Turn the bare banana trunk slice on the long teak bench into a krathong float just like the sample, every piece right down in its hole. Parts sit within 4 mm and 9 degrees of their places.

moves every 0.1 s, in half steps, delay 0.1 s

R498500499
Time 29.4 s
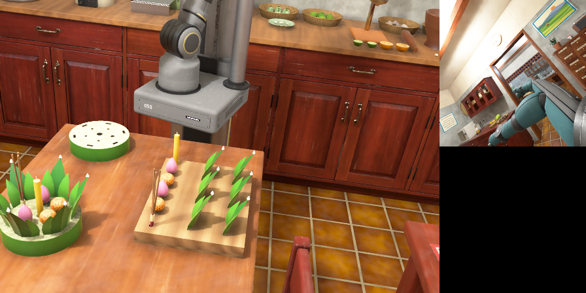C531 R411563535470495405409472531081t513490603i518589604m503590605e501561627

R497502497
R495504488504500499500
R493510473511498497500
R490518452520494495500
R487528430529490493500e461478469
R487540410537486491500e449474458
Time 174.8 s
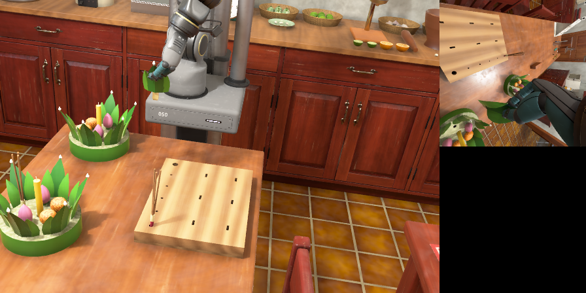C531 R467607502453577543478536410001t512530605i518543606m503544605e482555584

R403498570499572502500
R403504570499572502500
R403510570499572502500
R405516568499572502500
R408522567499572502500
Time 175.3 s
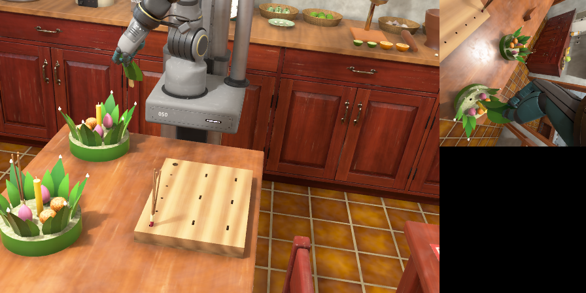C531 R449607516478578559438536430001t512530605i518543606m503544605e480555586

R412528566499572502500
R415532564500572500500
R418538561499572502500
R420544560499572502500e458512485
R427550555499570502500
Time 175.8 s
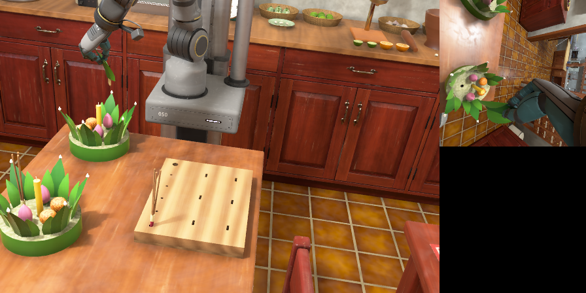C531 R431613531512578562410535473001t512530605i518543606m503544605e475556584

R432556552499570502500
R440562546499570502500
R448568542499572502500
R455572538499572502500
R463578532499570502500
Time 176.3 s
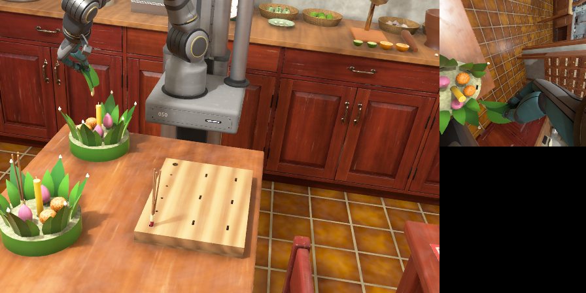C531 R418626541540579547409534522001t512530605i518543606m503544605e465560579

R471580523501566502500
R481580518501558502500
R489572510501542502500
R495558505499524502500
R498536501
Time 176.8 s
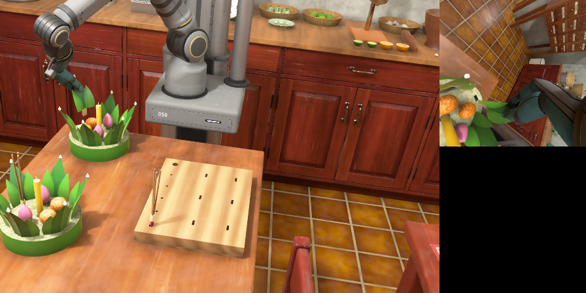C531 R413644546557579523429532563001t512530605i518543606m503544605e455567573

R500518500
hold
hold
hold
hold
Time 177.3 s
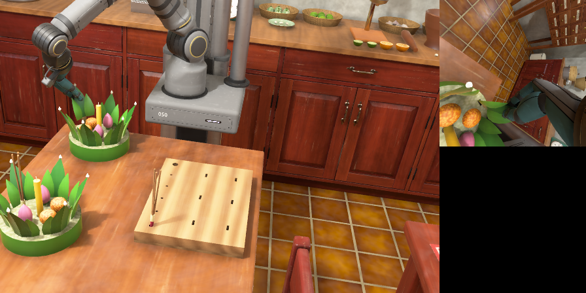C531 R412648546557579522431532564001t512530605i518543606m503544605e454567573

hold
R501500498499498502500
R501502498501498502500
R502506499501498502500
R502510499
R501514498
R501514498
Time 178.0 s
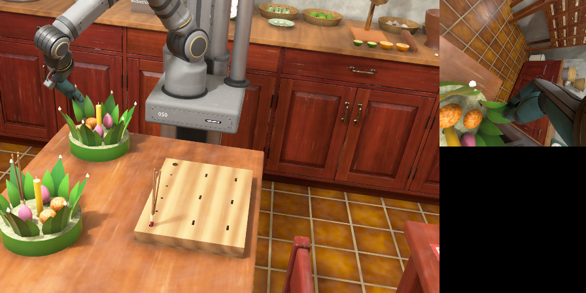C531 R413649546556580523429531564001t512530605i518543606m503544605e454567572

R501510498
hold
hold
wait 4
R500508500
R500518500
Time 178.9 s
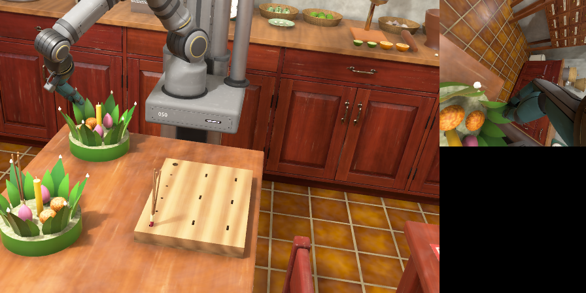C531 R413650545556580523429531564001t512530605i518543606m503544605e454568572

R500524500
R500524500t500503499i500504501m501500500
Rt500501500i500501500m501500500
Rt500499500m500501500
Rt500498500i500501500
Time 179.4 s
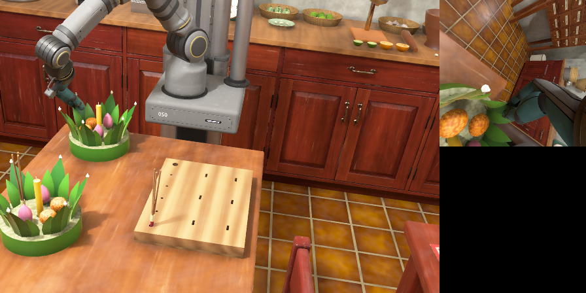C531 R413655545556580523429531564002t512530605i518544606m504545606e453569571

Rt500498500i500503501m499502500
Rt501498500i500505501m500503500
Rt501495500i500507500m500507500
Rt501496500i500511501
Rt500499499i500511500
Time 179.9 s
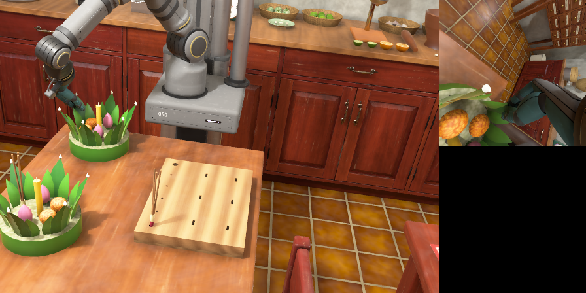C531 R413655545556580523429531564011t513525605i517546606m503550605e453569571

Rt500502499i500505499m500502500
Ri500500499
Rt500501500
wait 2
R492482498
R484464498499498502500
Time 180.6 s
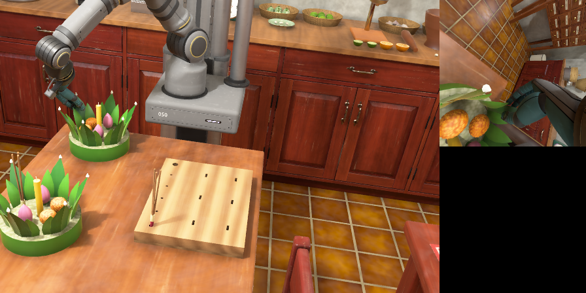C531 R413654545556580523429531564015t513526604i517553606m503553605e453569571

R481448495499492504500
R484444492498484506500t500497500i500503500m500503500
R498450477496472509500t500493500i500507500m500507500
R515460460493462513500t500494500e529476514
R534466441490456514500
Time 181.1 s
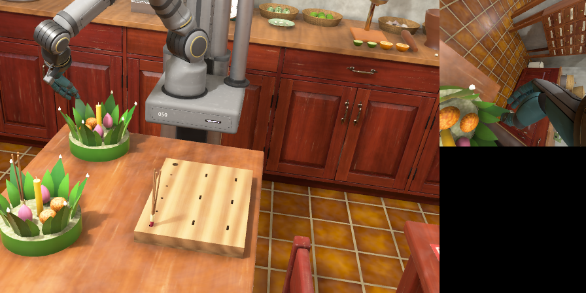C531 R411644542548583528420529552025t513521604i517559606m503558605e457566573

R547470425490456514500
R557470410490456514500
R566470400488456513500
R572470391487458511500
R575470389487460509500
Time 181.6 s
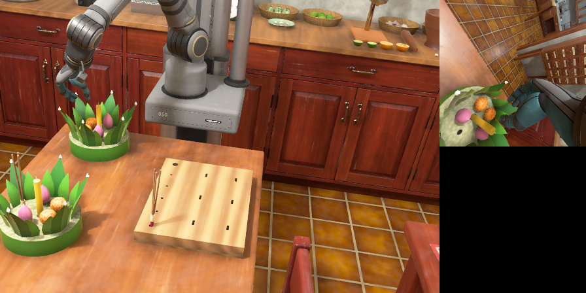C531 R420638526530589534406523524028t513519604i517560606m503560605e463563573

R575474388487462509500
R575476388488462507500
R577478388488464507500
R577478388486464505500
R577478388486466505500
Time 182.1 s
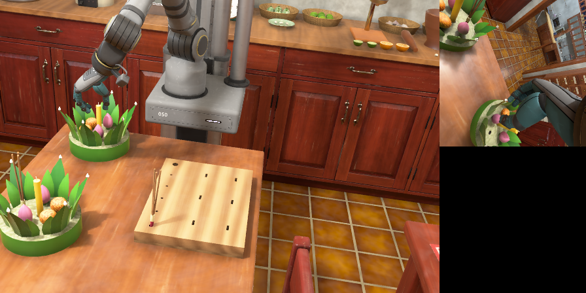C531 R438632499514594531402517491028t513519604i517560606m503560605e469565565

R577480388486466505500
R577482390486466505500
R575484389485464502500
R577484390483462502500
R577486390483460502500
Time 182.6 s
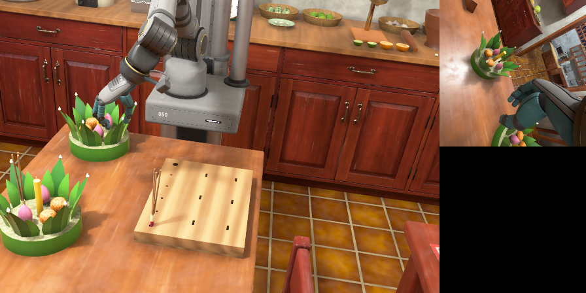C531 R453629477505597525406513467028t513519604i517560606m503560605e473572556

R576488392483460502500
R573492395484458500500
R569494404482456499500
R562498415480456497500
R550502426480456497500
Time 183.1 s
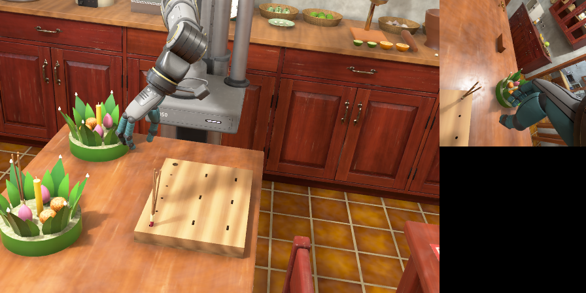C531 R470627452498599512423506436028t513519604i517560606m503560605e481585543

R539506438483456495500
R527510451483460495500
R517510467485466494500e476490504
R507508481491478496500e477492508
hold
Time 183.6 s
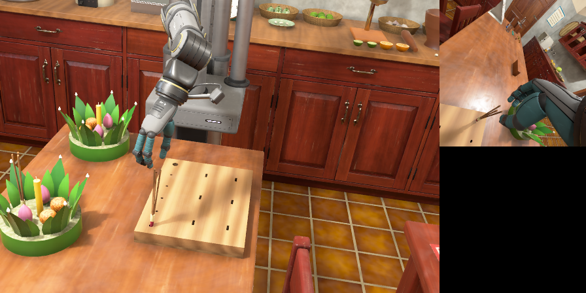C531 R476629443499600502442501419028t513519604i517560606m503560605e481587542

R499500498498496499500
hold
hold
R498518499
R500536500
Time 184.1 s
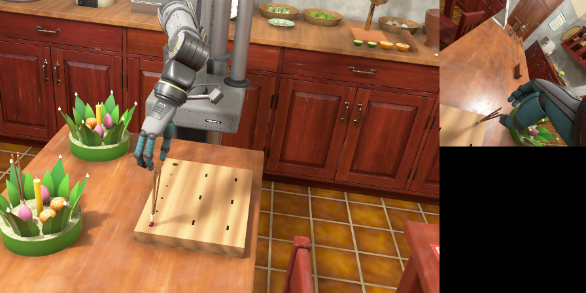C531 R476630442500600500445500417028t513519604i517560606m503560605e479586543

R500548500
R499546502
R498536501
R498528501
hold
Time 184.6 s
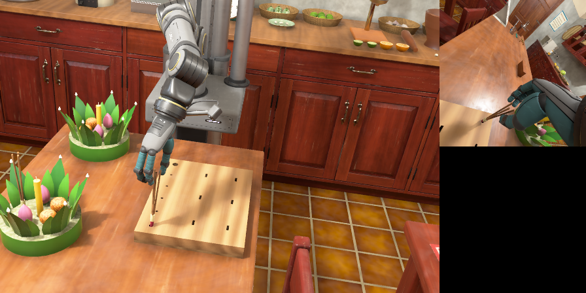C531 R477638442500600500445500417028t513519604i517560606m503560605e478587543

hold
hold
R500500500t500503500i500496500m500497500
Rt500505500i500494500m500495500
Ri500494500m500495500
Rt500504500i500494500m500494500
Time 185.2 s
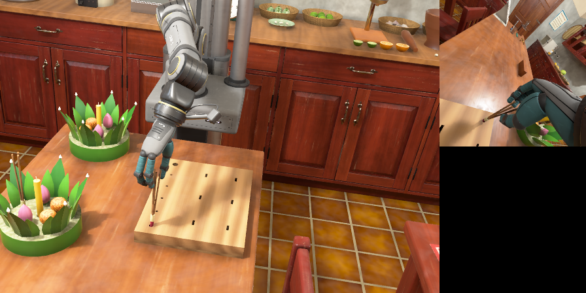C531 R477640442500600500445500417021t513523604i517556606m503556605e478587543

Rt500504500i500494500m500494500
Ri500494500m500494500
Rt500504500i500493500m500494500
Rt500504500i500493500m500494500
Rt500499500i500499499m500494500
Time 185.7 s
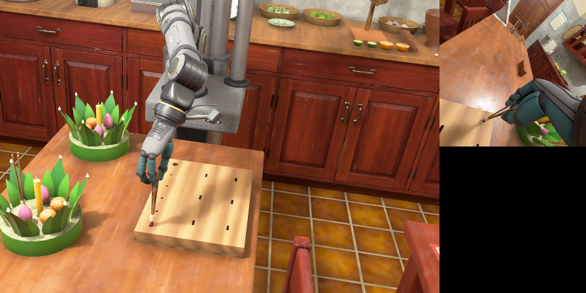C531 R477640442500600500445500417009t513526605i518548607m503548606e478587543

Rt500504499i500495498m500499499
R498500501t501506498i500495498
R491498502
R485494502
R487488503
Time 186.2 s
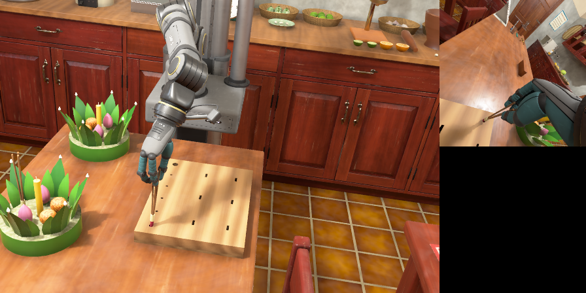C531 R476640442500600500445500417007t513526605i518547606m503546605e478587543

R491482502
R498474501
R499468502
R500464500
R499466502
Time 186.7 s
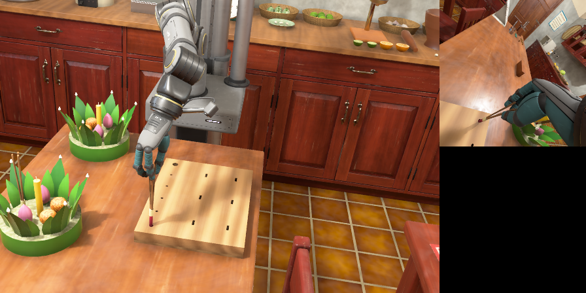C531 R475635442500600500445500417007t513526604i518547606m503546605e477586544

R498476499
hold
hold
hold
R496478509498508499500
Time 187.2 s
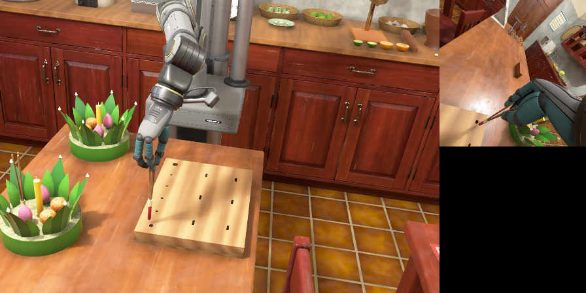C531 R475631442500600500445500417007t513527604i518547606m503546605e478586543

R491456520498516499500
R479434546498526499500
R470426573498532499500
R460428595499532498500
R454436610501532498500
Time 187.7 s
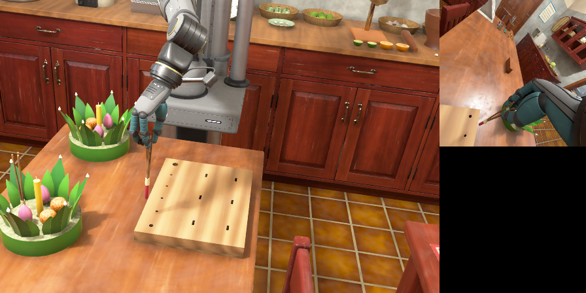C531 R471619453500600498431499428007t513527604i518547606m503546605e477574552

R450446617500530500500e488420600
R449454621500528500500
R449462623500526500500
R449468623500524500500
R448474625502524499500
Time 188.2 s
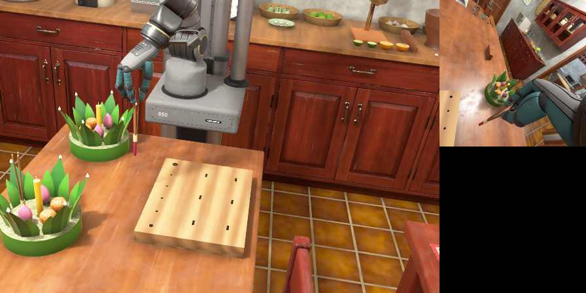C531 R460609478500600497418498443007t513527604i518547606m503546605e477558575

R448478625502524499500
R446484626501526498500
R446488626500526500500
R446496626500528500500
R448504625500528500500
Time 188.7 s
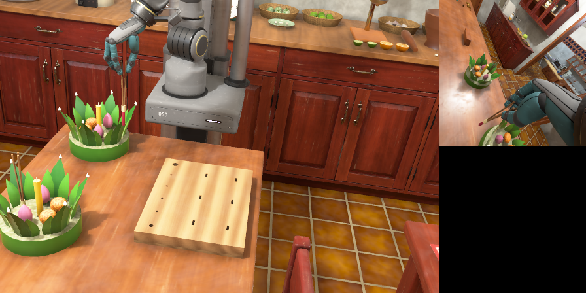C531 R449606505500600496408498460007t513527604i518547606m503546605e487553597

R449516623500532500500
R450530617500534500500
R460556597500536500500
R471576569500534500500
R484586537502524501500
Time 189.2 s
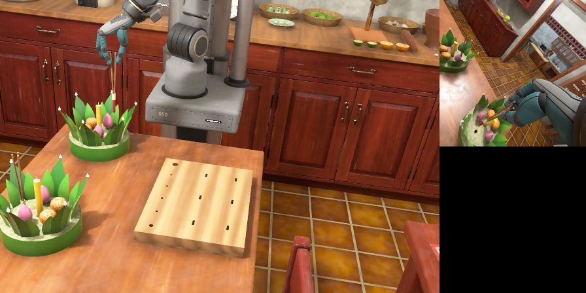C531 R440612527499600495402498481007t513527604i518547606m503546605e495555609

R492582516
R497568503
R498552499
R499532498
hold
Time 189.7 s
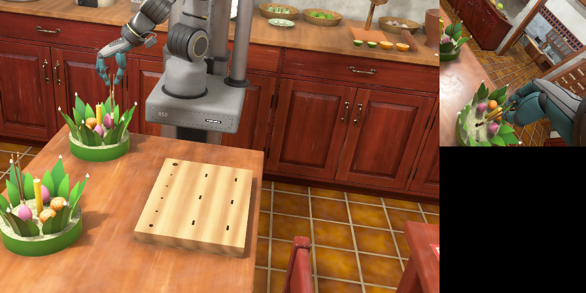C531 R439628531498600496401498489007t513527604i518547606m503546605e494554606

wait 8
R499500498
hold
hold
R498504499498500499500
R498508499496500501500
R498510499
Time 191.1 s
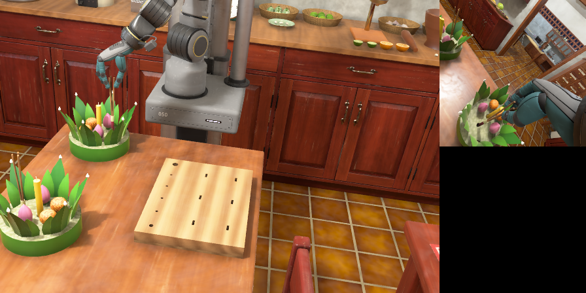C531 R439629530498600495401498489007t513527604i518547606m503546605e494554605

R498510499
R498510499
R498508499
R498508499
R498510499
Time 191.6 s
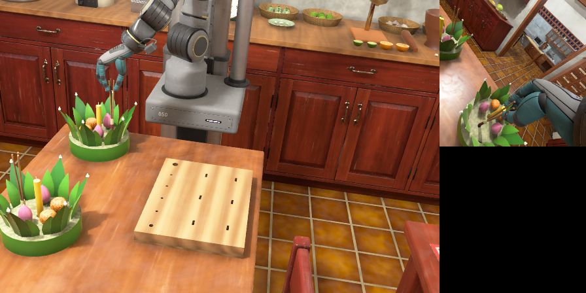C531 R439631530498600494401497489007t513527604i518547606m503546605e493554605

R498514499
R501516498
hold
hold
hold
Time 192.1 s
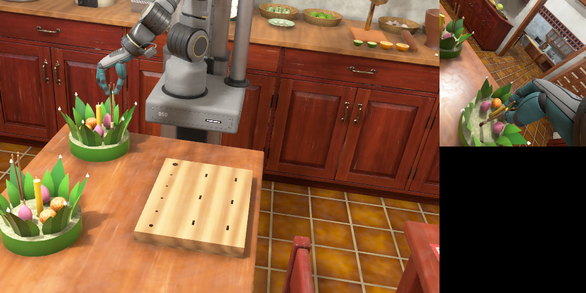C531 R439634530498600494401497489007t513527604i518547606m503546605e493554604

R498500499
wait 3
R498506499
R496514499
R494518498
R494518498t501503500i499496499
R496514499t500501500i500499500
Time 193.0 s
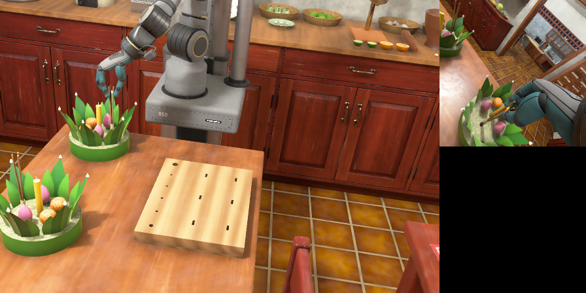C531 R438636530498600494401497489007t513527604i518547606m503546605e492554603

Rt500499500i500501500m500501500
Ri500501500m500502500
Rt500498500i500502500m500503500
Rt500497500i500503500m500503500
Rt500495500i500507499m500507500
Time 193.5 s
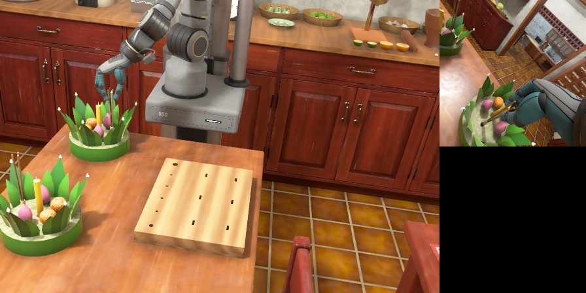C531 R438637530498600494401497489011t512525605i518548606m503548605e491554602

Rt500495500i500510499m500509500
Rt500498500i500507499m500507500
hold
hold
hold
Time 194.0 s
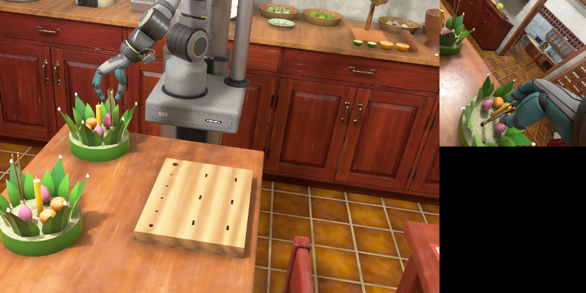C531 R438637530498600494401497489025t512520605i518558605m503558605e491554602

hold
R499496498
R500482500
R502464501t500498500i500502500m500502500
R507440504t500492500i500508500m500508500
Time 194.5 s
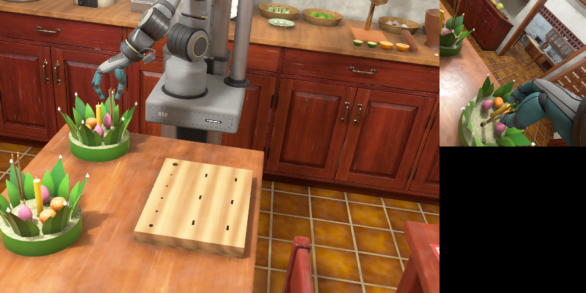C531 R438636530498600494401497489025t512520605i518558605m503558605e492554603

R516426508t500488500i500512500m500512500
R543424518
R572432525
R594446529
R601460531
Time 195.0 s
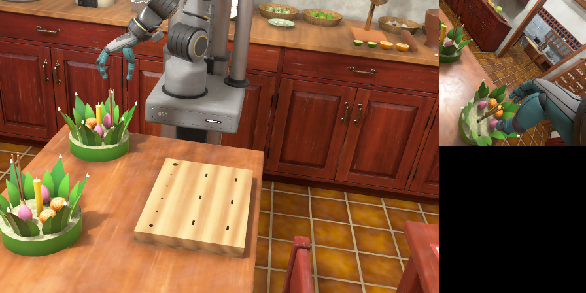C531 R444622533498600493401497489048t512509605i518570605m503570605e498556612

R592470528
R578476525
R559480518
R544484514
R525490507
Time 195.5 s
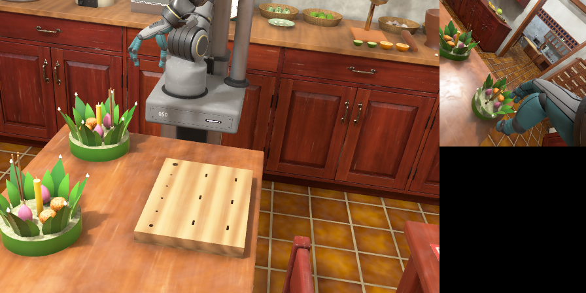C531 R464615539497600493401497489049t512508605i518570605m503570605e504562625

hold
R502498499
hold
hold
hold
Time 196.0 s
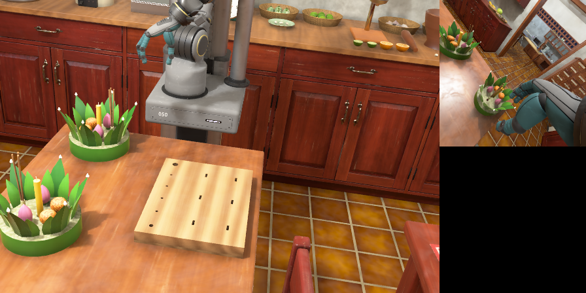C531 R467614540498600494401497489049t512508605i518570605m503570605e504562626

hold
hold
hold
hold
hold
